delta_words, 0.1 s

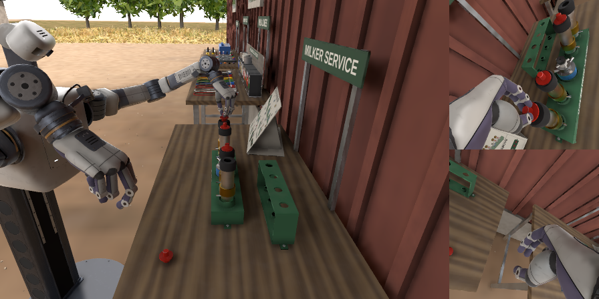R -203 307 431, -1 100 -1, 98 1 -22, 24, tips 15 27 124, 24 66 125, 6 67 125, -10 40 66, -21 39 59. L 4 383 1175, 1 100 1, -73 -1 69, 8, tips 15 -35 124, 24 -57 125, 6 -58 125, -10 -43 56, -22 -42 51. Base. Camera 641, 1 43 90, 100 -1 0

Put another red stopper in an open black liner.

R right 1t500500500i500501501m500500500r500500500l500500500 L right 2 near 2 tipaway 3 tipleft 3 close 8t500489497i499506498m500507497r500500500l501501501 B500500500
